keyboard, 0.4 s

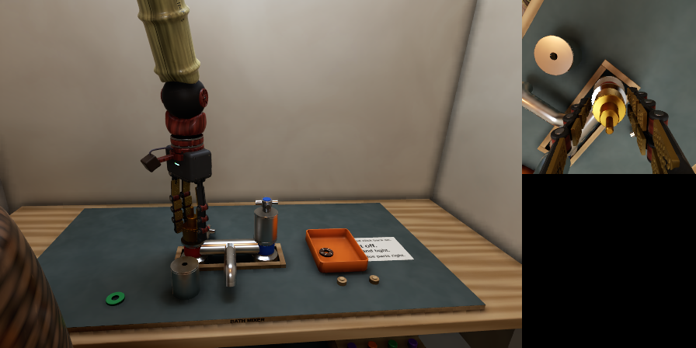R -140 350 613, 0 100 1, -72 0 69, 53. Base. Camera 448, 1 34 94, 100 -3 0

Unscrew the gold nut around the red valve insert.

> w1 e48
